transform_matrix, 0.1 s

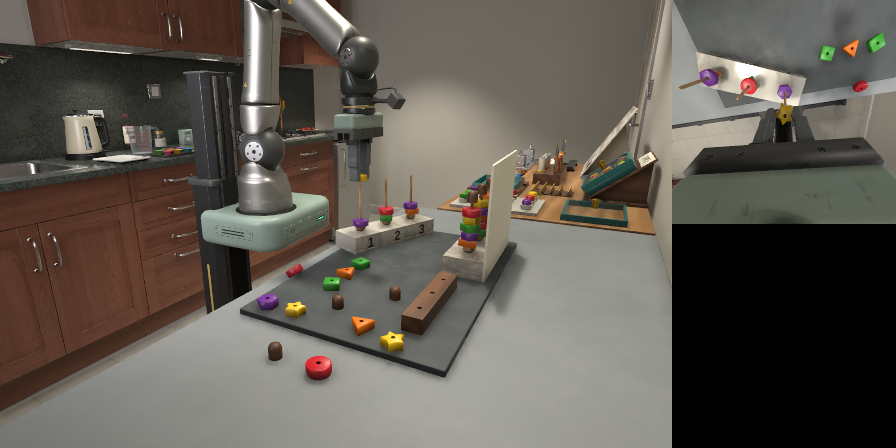R 380 -113 166, 0 0 -100, -13 -99 0, 25. Base. Camera 761 -892 314, -47 84 -28, 87 49 -2
matrix: 0.992 -0.129 0.003 0.380 -0.129 -0.992 -0.001 -0.113 0.003 0.001 -1.000 0.166; gripper: 0.025
base: 0.000 0.000 0.000

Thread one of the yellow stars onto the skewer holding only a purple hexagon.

matrix: 0.992 -0.129 0.003 0.380 -0.129 -0.992 -0.002 -0.113 0.004 0.001 -1.000 0.158; gripper: 0.023
